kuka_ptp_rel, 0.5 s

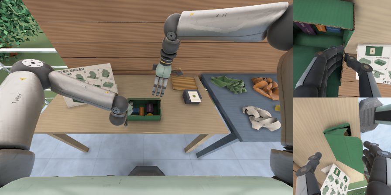R joints 120 19 -116 88 -69 35 -9, 564 -73 1067, -6 13 -99, -98 19 9, 110, tips 0 -65 145, 23 63 147, 0 63 147, -23 62 147. L joints 96 26 -120 127 -77 -60 109, 534 133 913, 75 2 -66, -5 100 -3, 0, tips 0 10 144, 23 -4 146, 0 -5 146, -23 -6 146. Torso joints 738. Base. Head 0 49. Camera 133 0 1462, 66 0 -75, 0 -100 0

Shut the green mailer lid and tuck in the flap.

R: PTP_REL {A1 -5.39, A2 -25.01, A3 -7.04, A4 -26.29, A5 -1.31, A6 11.21, A7 -11.63}
R: GRIP(110.6)
L: PTP_REL {A1 -0.01, A2 -0.08, A3 0.01, A4 0.02, A5 -0.17, A6 -0.01, A7 0.19}
L: GRIP(0.2)
